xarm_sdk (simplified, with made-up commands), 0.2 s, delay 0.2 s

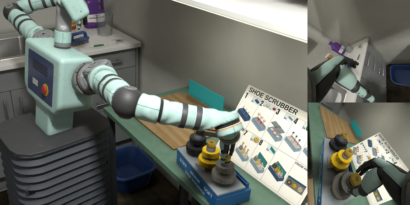R 273 -669 172, 0 0 -100, 91 42 0, 42, tips 13 12 104, 18 66 105, 3 67 105. L 381 450 342, 0 0 -100, -76 -64 0, 81, tips 13 10 103, 18 -89 104, 3 -90 105. Base. Camera -543 -1285 862, 57 69 -45, 78 -63 2
right.set_servo_cartesian([272.8, -669.1, 172.1, -179.9, -0.1, 114.6])
right.set_gripper_position(439)
right.move_thumb(12.7, 12.4, 104.2)
right.move_index(17.5, 66.2, 105.0)
right.move_middle(3.4, 67.0, 105.0)
left.set_servo_cartesian([380.5, 449.6, 342.3, 179.9, 0.1, -49.8])
left.set_gripper_position(850)
left.move_thumb(12.7, 10.3, 103.3)
left.move_index(17.8, -89.0, 104.3)
left.move_middle(3.4, -89.5, 105.2)
base.move(0.0, 0.0, 0.0)

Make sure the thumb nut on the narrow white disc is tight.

right.set_servo_cartesian([272.0, -668.8, 173.4, -179.9, -0.1, 114.5])
right.set_gripper_position(332)
right.move_thumb(12.6, 17.4, 104.2)
right.move_index(17.5, 61.2, 105.0)
right.move_middle(3.4, 62.0, 105.0)
left.set_servo_cartesian([380.2, 449.7, 342.7, 180.0, 0.0, -49.8])
